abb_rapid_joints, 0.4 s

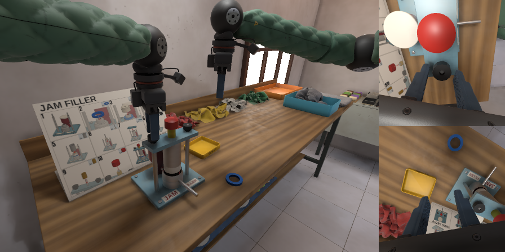R joints 56 42 -62 112 -113 102 22, 708 -160 291, 0 0 -100, -65 76 0, 39. L joints 73 36 -91 105 74 -83 -39, 727 81 219, 0 0 -100, -95 31 0, 39. Torso joints 889. Base. Camera 330 309 443, 68 -61 -42, -66 -75 2
T_ROB_R: MoveAbsJ [56.2,41.6,-62.4,112.1,-112.6,101.8,21.7], vmax, fine, tool0;
T_ROB_R: g_MoveTo 39.0;
T_ROB_L: MoveAbsJ [73.2,36.2,-91.0,104.7,73.5,-83.1,-38.5], vmax, fine, tool0;
T_ROB_L: g_MoveTo 38.7;
Set_torso [888.9];
Set_base [0.0,0.0,0.0];

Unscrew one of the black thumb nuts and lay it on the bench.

T_ROB_R: MoveAbsJ [56.2,41.6,-62.5,112.1,-112.6,101.8,21.6], vmax, fine, tool0;
T_ROB_L: MoveAbsJ [72.4,36.0,-91.3,104.0,72.7,-82.3,-39.5], vmax, fine, tool0;
Set_base [0.1,-0.1,0.0];
